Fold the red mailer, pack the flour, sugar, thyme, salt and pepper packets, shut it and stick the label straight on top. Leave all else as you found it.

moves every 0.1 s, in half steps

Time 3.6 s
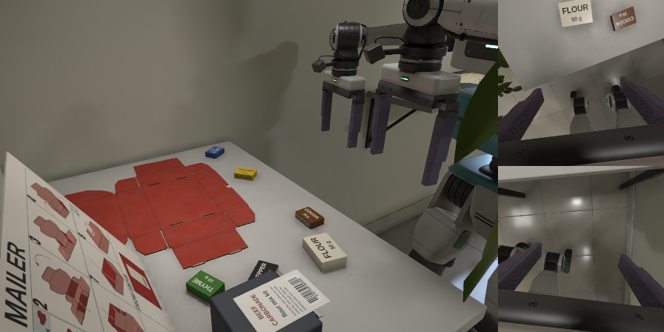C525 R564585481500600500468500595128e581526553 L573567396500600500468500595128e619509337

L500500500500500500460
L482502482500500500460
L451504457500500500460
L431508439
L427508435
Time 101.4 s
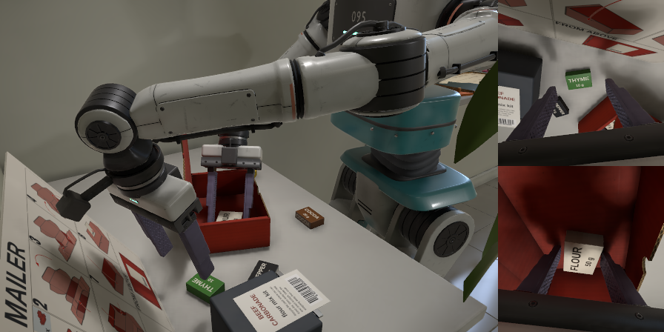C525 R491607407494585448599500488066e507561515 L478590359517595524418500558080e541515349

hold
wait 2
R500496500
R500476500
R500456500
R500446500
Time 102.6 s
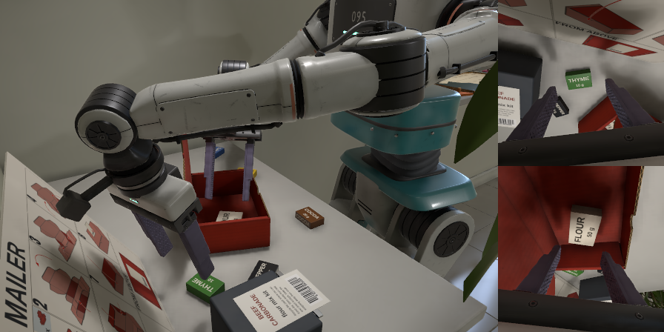C525 R491590407494585448599500488066e502556513 L478590359517595524418500558080e541515349

hold
hold
hold
hold
L512530510500500500497
L522558520500500500496
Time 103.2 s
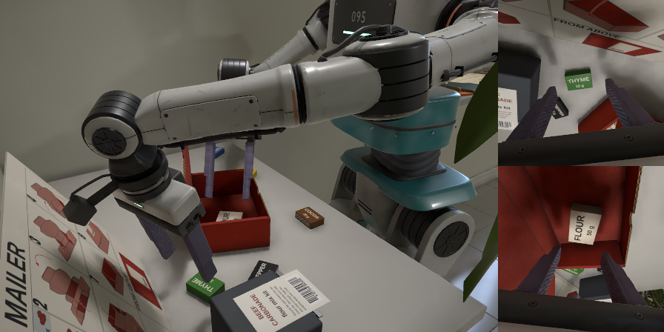C525 R491589407494585448599500488066e501555513 L480594361517595524418500558080e542516348

L524566522
L518558518500498502497
L514550514
L510540510500500500497
L504526508
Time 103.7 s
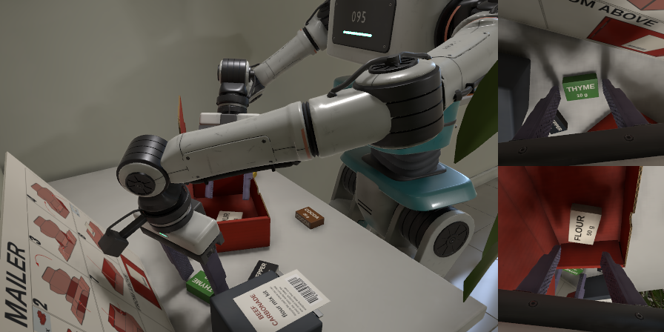C525 R491589407494585448599500488066e501555513 L484608365517596524418500557070e545523345

L502514504500500500497
hold
L500502500
L500500500500500500497
hold
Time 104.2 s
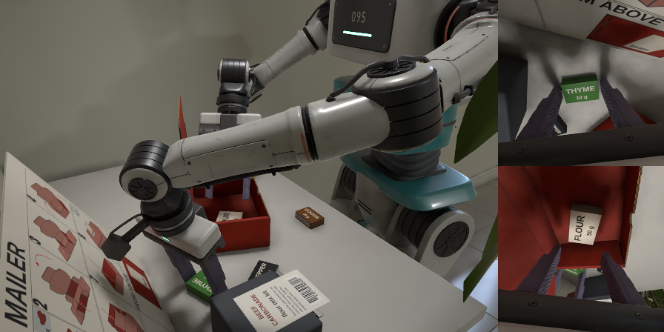C525 R491589407494585448599500488066e501555513 L484609365517596524418500557064e545524346

L500500500500500500497
hold
L500500500500500500497
hold
L500500500500500500497
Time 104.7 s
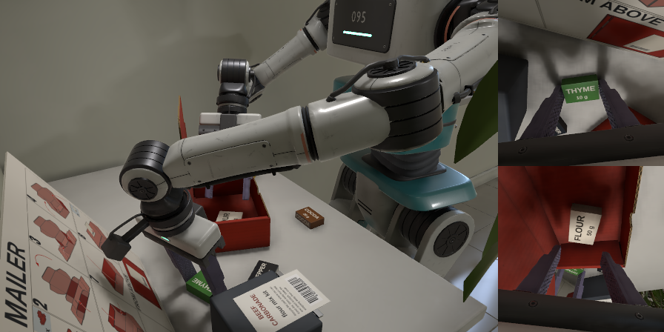C525 R491589407494585448599500488066e501555513 L484609365517596524418500557055e545524346

hold
L500500500500500500497
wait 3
L500480500
L498460498
L494448492
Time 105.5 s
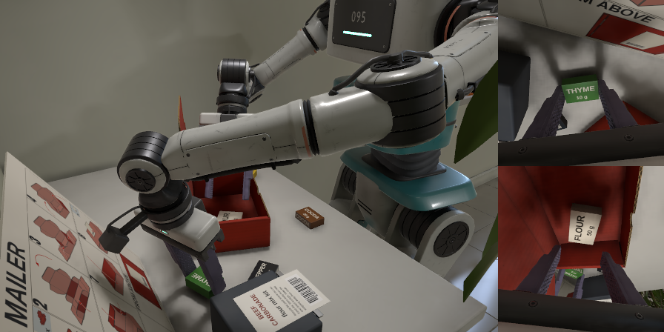C525 R491589407494585448599500488066e501555513 L484605365517596524418500557054e546522345

L492446488
L490444484
L490448484
L492462488
L494478494
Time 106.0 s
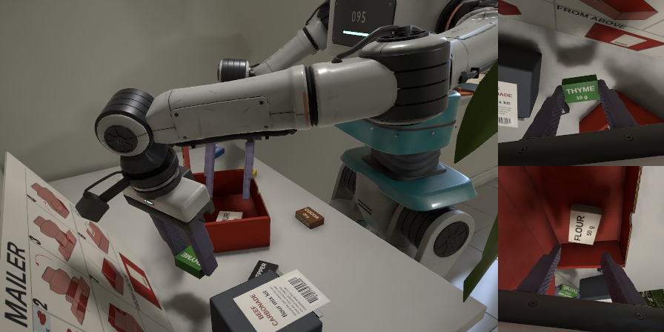C525 R491589407494585448599500488066e501555513 L482591361516596524418500557054e545515344

hold
hold
L500500500
hold
R502498504502498502497
R516492516512480508496 L506494496500496500500
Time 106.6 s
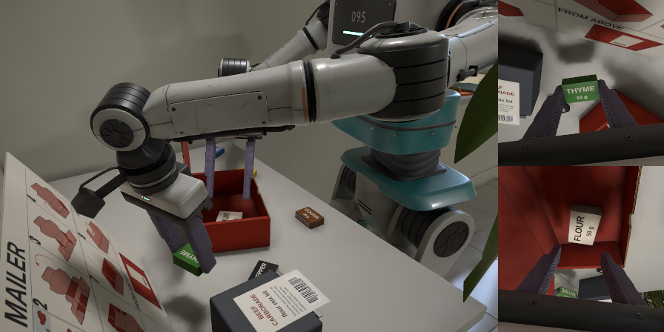C525 R492589408494586449600501490066e501555513 L481590361517596524418500557054e544515345

R532484530522458516500 L512488494500494500500
R533482533528450520500 L514484492500492500500
R525486534530448520500 L514484494500492500500
R514488532530448520500e480462468 L514486494502492500500
R508488528528448520500 L514486492502492500500
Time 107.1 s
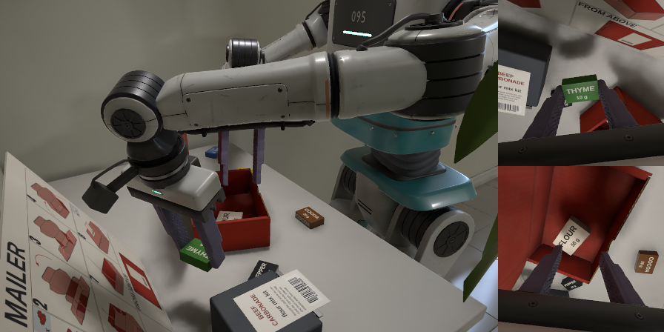C525 R498585416496596471591516539062e495545508 L485586359515596526414500551054e549513339

R502490526528450520500 L514486492500492500500
R500490524530450520500 L514486492500492498500
R498488524530450520500e481444466 L514486494500492498500
R498488524528448520500e480432472 L514484494500492500500
R496488524528448520500e482422474 L514484492500492500500
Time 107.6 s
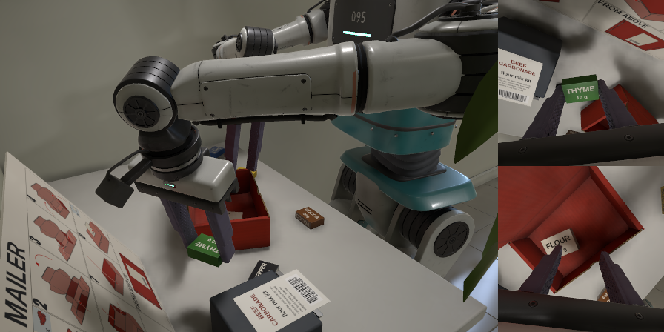C525 R498582423485599494558514581062e490531499 L489582357513596526410500544054e554511335

R496486524528450520500e488420470 L514486492500492500500
R496486522526454518500e492426476 L514488494500492500500
R498490518524460514500e498440474 L512488496500492500500
R498492512516474510500e500456482 L508490496
R498496506508486506500e500470492 L504496498
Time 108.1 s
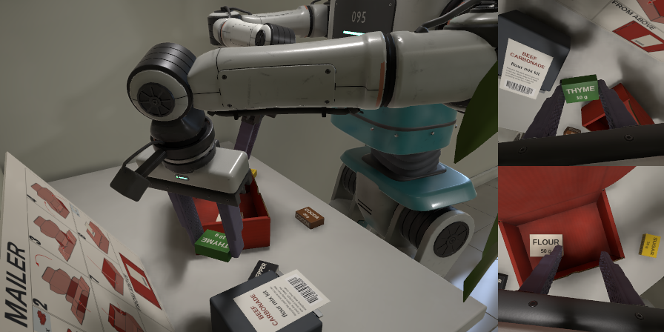C525 R497579427472596506526502597062e488513493 L492579356511596527408500539054e559510331

R500498502504494502500
hold
R500500500
L500500500500498500500
hold
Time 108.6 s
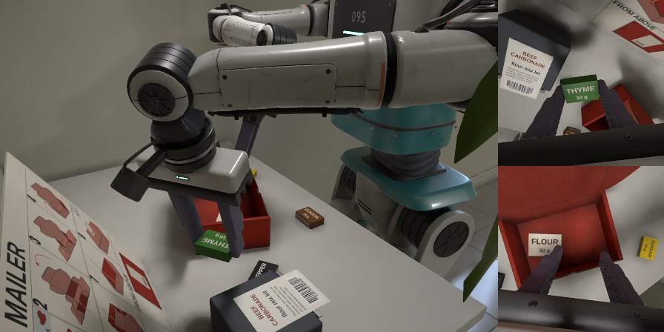C525 R497579428471595507523500597062e488511492 L492579355511596527407500538054e559509331

hold
B499500500
B492500498
B479500494
B464500489
B452501486
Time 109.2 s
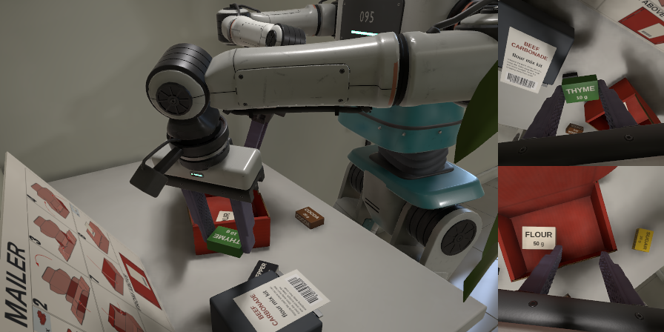C525 R504579432472596508525500597062e496511497 L498579360512596527408500539054e565509335

B445501484
B442501483
B443501483
B448501484
L500500498 B458500487
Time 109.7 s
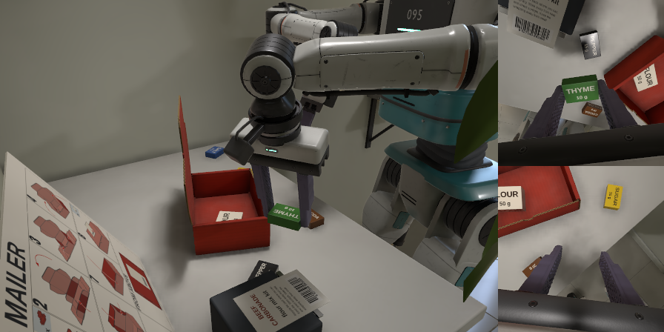C525 R533579447472595509531500595062e528511512 L522579375513596526411500545054e586509346

B470500491
B485500496
hold
hold
hold
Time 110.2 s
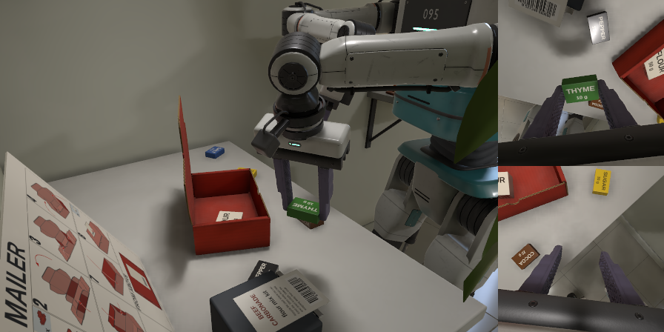C525 R540579450472595510533500595062e537511516 L528579379513596526411500547054e593509348

hold
hold
hold
R493502507500500500519 L496500504500496500500
R464508536502502504500 L481504528500478500500
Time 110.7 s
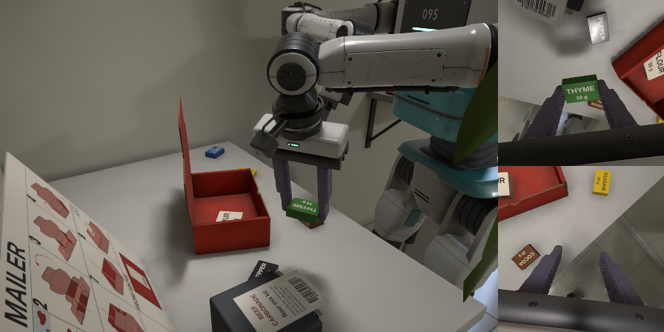C525 R539579451472595510533500595062e537511516 L527579379513596526411500545054e592509348

R429516570503506508500 L462506553500460500500
R413518588503508510500 L453508566500450500500
R412518590505508509500 L451508566500448500500
R413518586505506511500 L453508562500448500500
R411518586505506511500 L452508556500448500500
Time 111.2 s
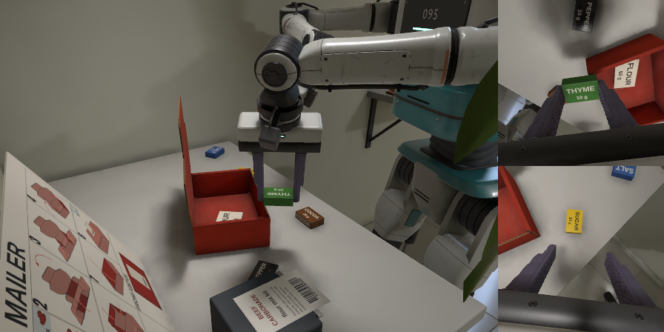C525 R518584473465592515538500592081e537511537 L516581395501596529400500503054e586511354

R413518588505506509500 L449508550500448502500
R413518588505508509500 L444510542500448502500
R413518588503508512500 L439518533500448500500
R413518586503506512500 L437526527502450500500
R421516581505506509500 L440528523500454502500
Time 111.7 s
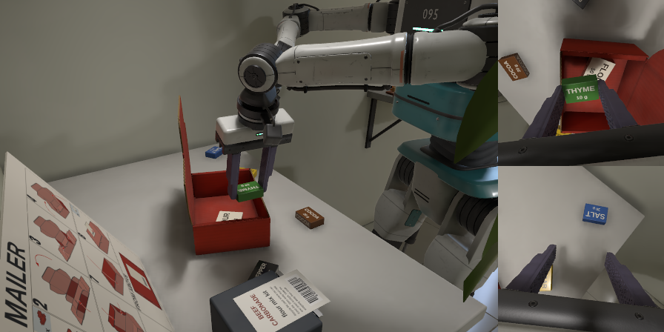C525 R494589497457588521544500590081e541512553 L500585406488596527410501456054e579512363

R431514570505506509500 L448526518500458502500
R453510548 L463518512500470502500
R475504525500502504500 L479510506500484502500
R489500509
hold
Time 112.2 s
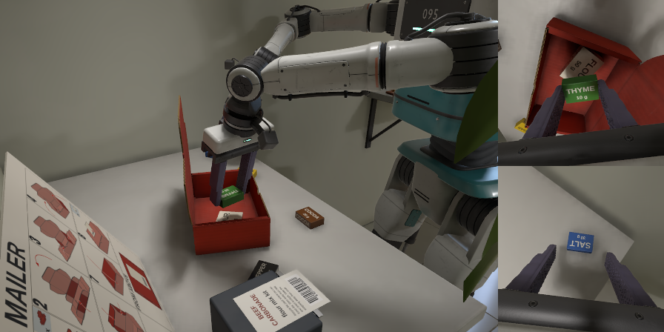C525 R482591508454585524547500588081e543513558 L492590409481595523423500436054e575514369

hold
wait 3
R500500498
L498498500
hold
L500500500
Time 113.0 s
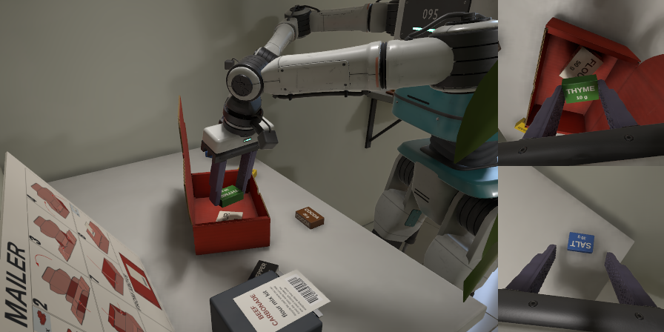C525 R482591508454585524547500588081e543513558 L491589409481595523423500437054e575514369

hold
L500504500
L500522500
L500542498
L498548498
L498544498
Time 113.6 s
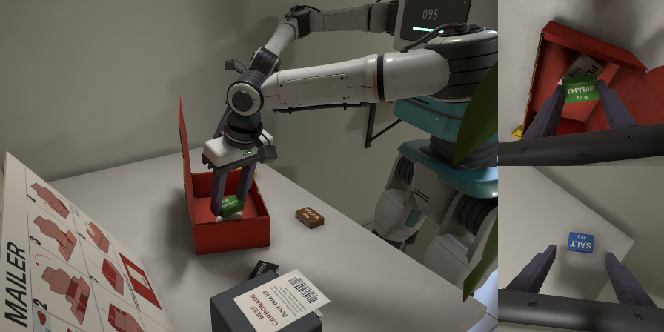C525 R482591508454585524547500588081e543513558 L491597409481595523423500437054e574518371

L500534500
L500524500
L500512500
L500506500500500500514
hold
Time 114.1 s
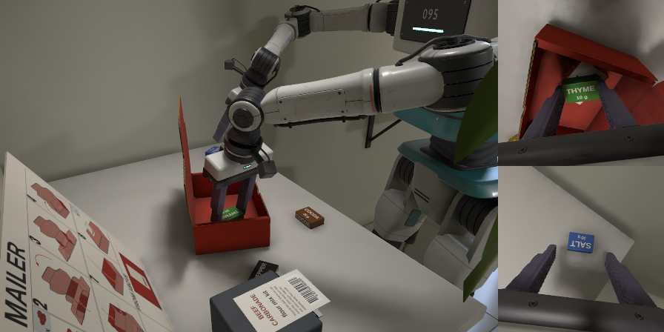C525 R482591508454585524547500588081e543513558 L491602408481595523423500437054e574521372

hold
hold
hold
hold
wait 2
L500496500
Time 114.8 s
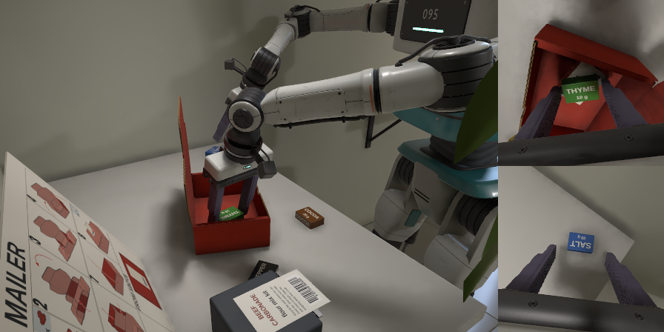C525 R482591508454585524547500588081e543513558 L491602409481595523423500437068e574521372

L500476500
L500454500
L500446500e499464492
L500452498
L500468498
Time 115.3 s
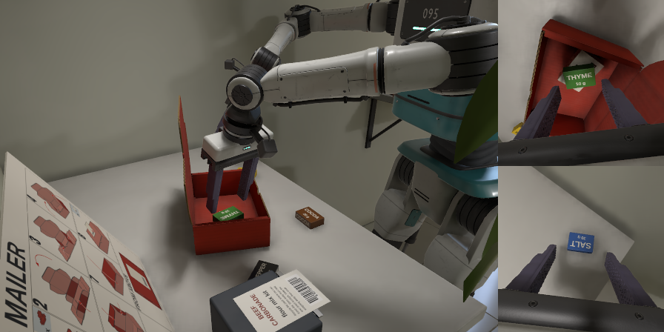C525 R482591508454585524547500588081e543513557 L491592408481595523423500437068e574515370

L504480500498504498497
L524474499488520497496
L544466497477538496500
R500498500 L548464481473544495500
L542470461473544495500
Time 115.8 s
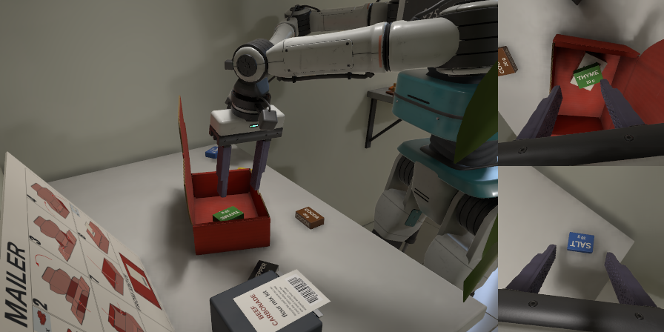C525 R482591508454585524547500588081e543513557 L497585408486598515412495453064e575508368

L534476448473546495500
L529482436473546495500
L524492431473544495500
L520504431471544495500
L517518434471546495500
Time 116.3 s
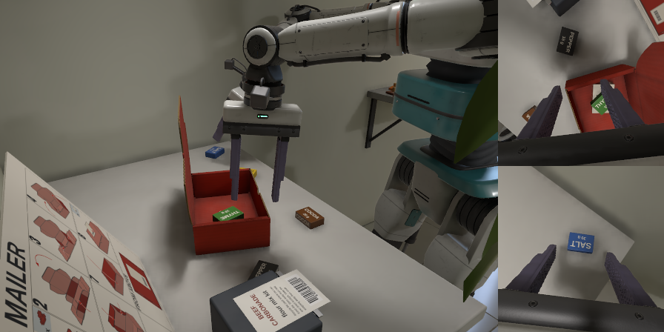C525 R482591508454585524547500588081e543513557 L506581390492599492400492500064e579502363

L515530438473544495500
L514538444475540495500
L511538453477536496500
L507526469484526498500
L504514483492514499500
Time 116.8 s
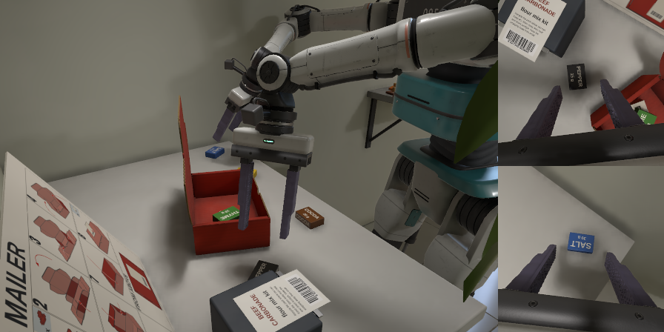C525 R482591508454585524547500588081e543513557 L509589376489596474407499536064e581504360

L501506492
hold
hold
hold
hold
R485528508500500500497
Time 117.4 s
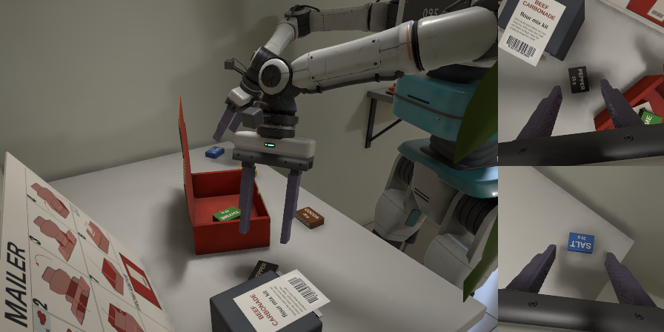C525 R482592508454585524547500588081e543513557 L510590375489596473407500538064e581504360

R470554517500500500496
R466560520
R468552518
R475542513500500500497
R483534510
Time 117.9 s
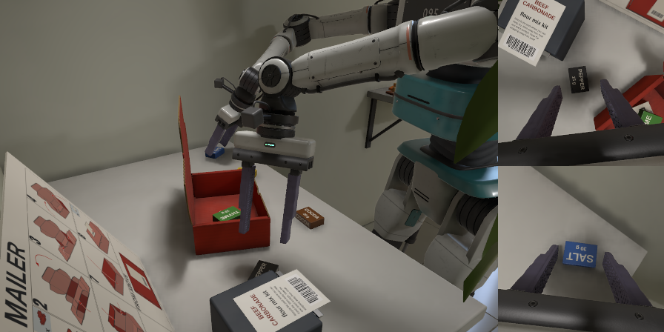C525 R474606513455586525548500588074e542519555 L510590375489596473407500538064e581504360

R489522505500500502497
R492512503
R496504500500498500497
hold
R500500502500500500497
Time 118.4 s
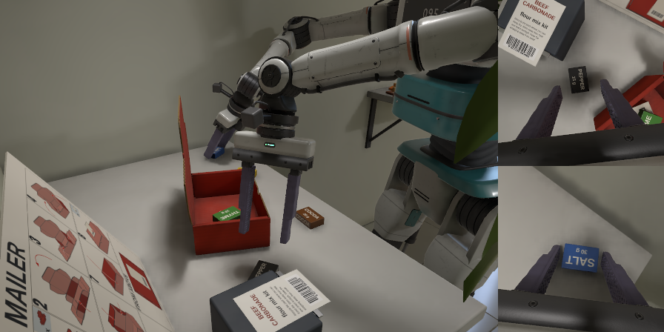C525 R472608513454585525547500588065e542521554 L510590375489596473407500538064e581504360

hold
R500500500500500500497
hold
R500500500500500500497
hold
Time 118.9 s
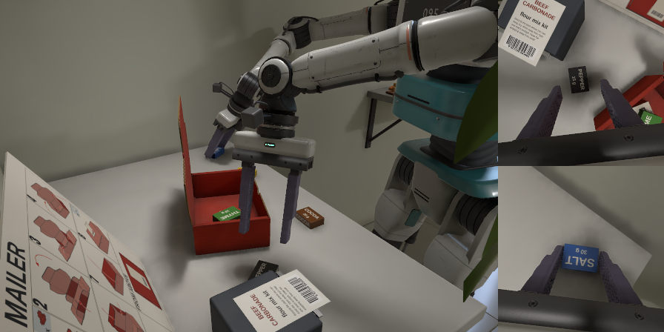C525 R472608513454585525547500588059e542521554 L510590375489596473407500538064e581504360

R500498500500500500497
hold
R500500500500500500497
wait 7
R500502502
hold
hold
R501478494 L494488464498500500506
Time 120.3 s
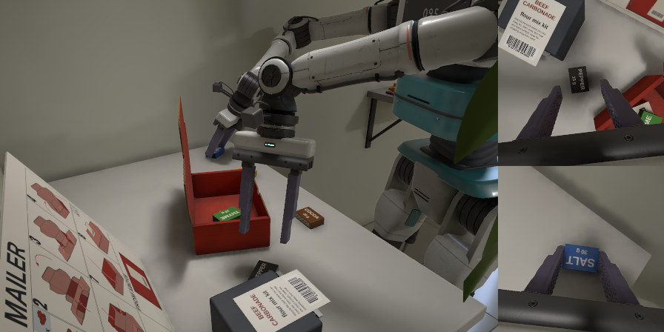C525 R472608514454585525547500588055e542521554 L510590375489596473407500538064e581504360

R506456483500496500500 L488476429
R509442457500490502500 L488472413
R517448434500484500500 L490474415
R516454410500480500500 L489474417
R514458396500476500500 L487474417
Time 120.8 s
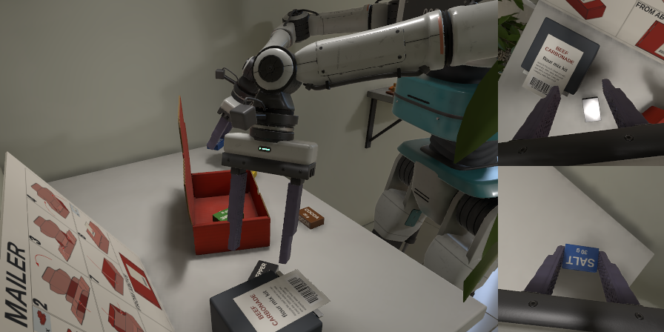C525 R476595500451585519537500593055e541516551 L507583354489595473407500538070e586503355

R511460386500474500500 L489476423500500500500
R509462384500474500500 L490478433
R509464382500474500500 L493484455
R509466382500474500500 L495492474
R511468384498474500500
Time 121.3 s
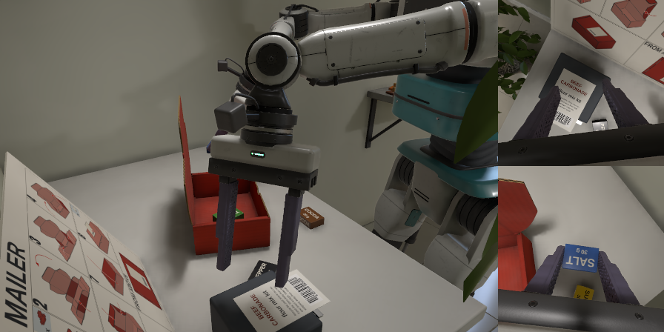C525 R478585468448585507513499599055e536512533 L504578339489596473407500538070e586503354

R515476386498474500500 L500500498
R524492389500474500500
R528508394500474500500
R534524406498476500500
R533534422498480500500
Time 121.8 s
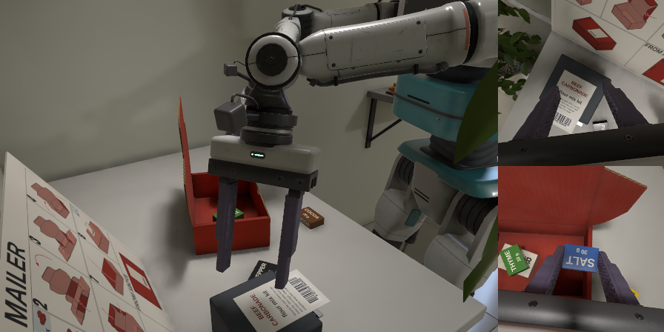C525 R485585439448585495489500599055e537513514 L504578338489596473407500538070e586503354

R524528449500486500500
R515516472500492500500
R507506489
R502502498498498500500
hold
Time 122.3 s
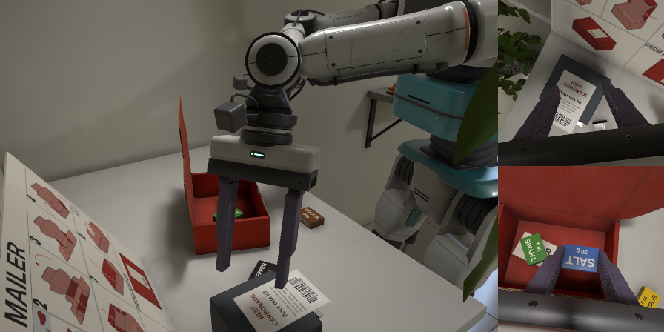C525 R489589431449585491482500598055e538515509 L504578338489595473407500538070e586503354

hold
R500532500
R498562500500502500500
R496570500
R496562500
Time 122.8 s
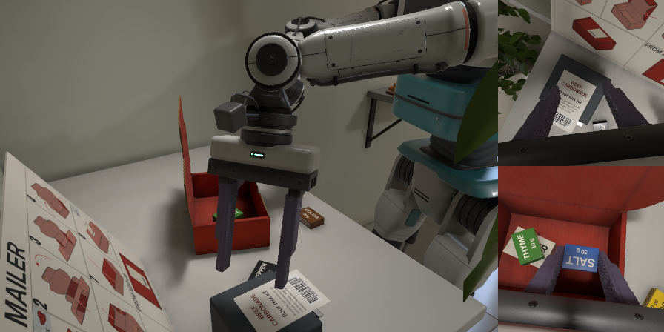C525 R489597431449585491483500598055e539521508 L504578338489595473407500538070e586503354

R500548500
R500534500
R498520502
R500510500500502500514
hold
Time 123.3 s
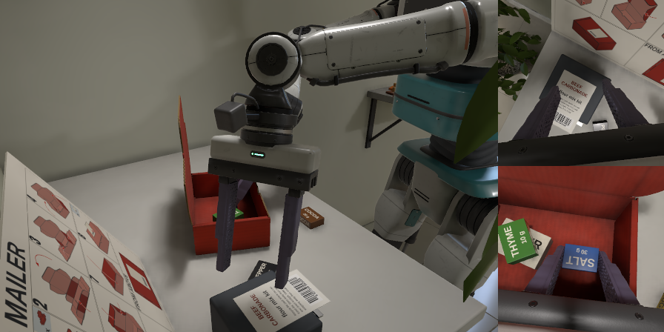C525 R488607431449585491483500599055e540525506 L504578338489595473407500538070e586503354

R502502500500500500500
hold
hold
hold
R500496500
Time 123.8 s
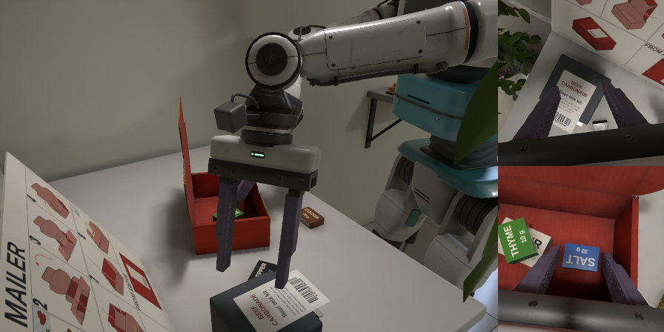C525 R488608431448585491483500599069e540526506 L504578338489595473407500538070e586503354

R500476500
R500456500
R500446500
R500446500
R500450500
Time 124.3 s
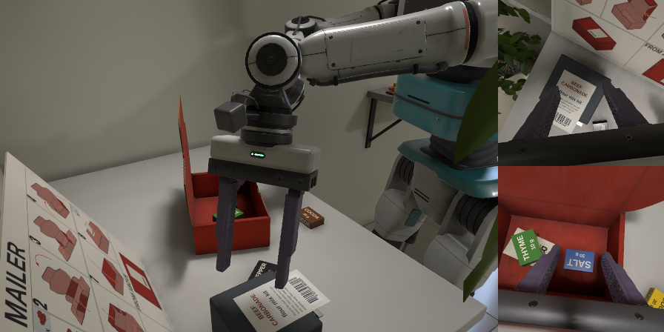C525 R488597431448585491483500599069e539519508 L504578338489595473407500538070e586503354

R500456500 L501502508500500500497
R498472500 L507514547
R501480506500502498497 L512528589e493492507
R513472541499514492500 L514536611e487496513
R525460580499526488500 L517536613502500498497
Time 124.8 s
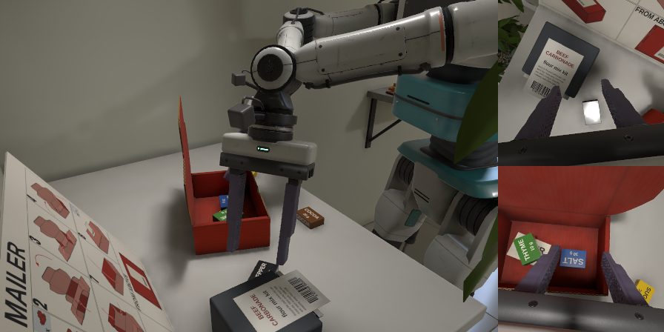C525 R490587437451587494490501600069e537514512 L507584358488595472407500538064e585502355

R535462593500532484500 L518534603502500498500
R542474590500532482497 L512528589
R546500585500532482500 L509520561
R546520583500534482500 L506512536
R537534582500532482500
